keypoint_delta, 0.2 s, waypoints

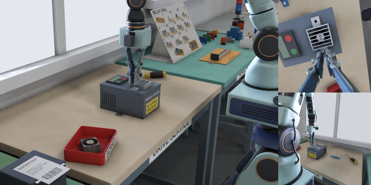R -5 451 1287, 0 100 0, 86 0 -51, 9. Base. Camera 593, 1 36 93, 100 -3 0

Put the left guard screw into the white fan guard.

R501501500506501496491501505 B500500500
